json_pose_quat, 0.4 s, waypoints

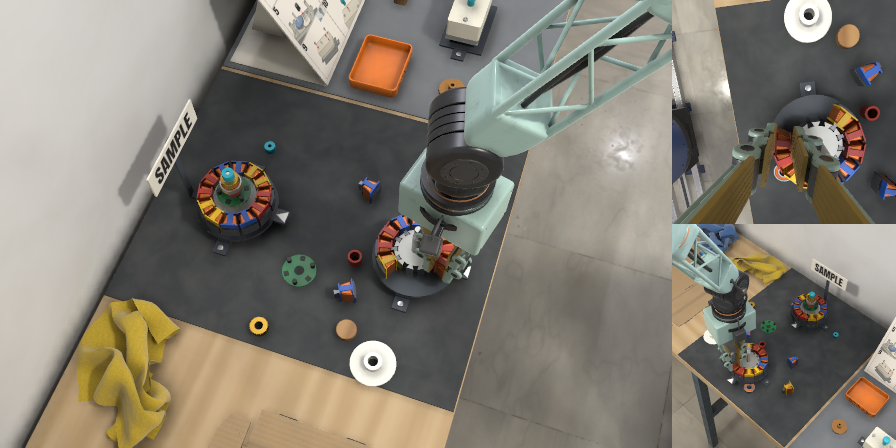R 785 174 73, 0 0 -100, 97 -26 0, 21. Camera 731 649 1131, 19 -41 -89, -94 -33 -5
{"arm": {"position": [0.785, 0.174, 0.073], "rotation": [0.002, 0.794, 0.608, 0.000], "gripper": 0.021}}

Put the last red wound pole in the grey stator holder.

{"arm": {"position": [0.785, 0.174, 0.072], "rotation": [-0.001, 0.794, 0.608, -0.002], "gripper": 0.036}}
